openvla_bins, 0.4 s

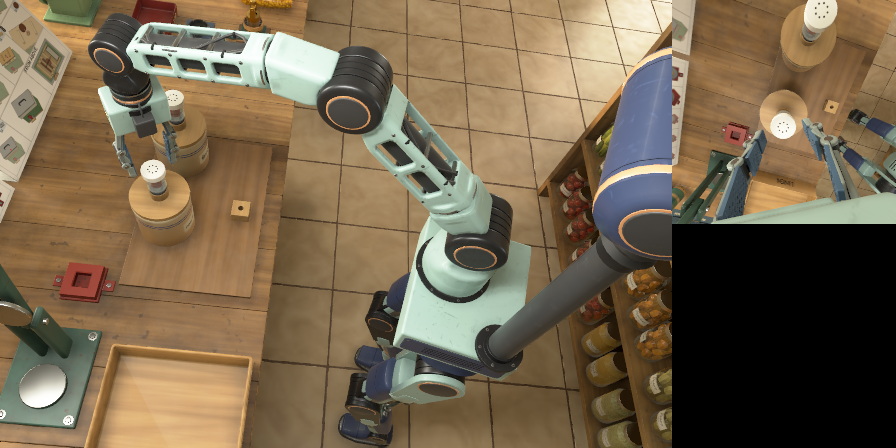R -349 -122 1050, -13 49 86, 87 -37 33, 64. Base. Camera 1147, 12 -49 -86

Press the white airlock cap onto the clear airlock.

163 128 110 128 128 128 119 128 128 128
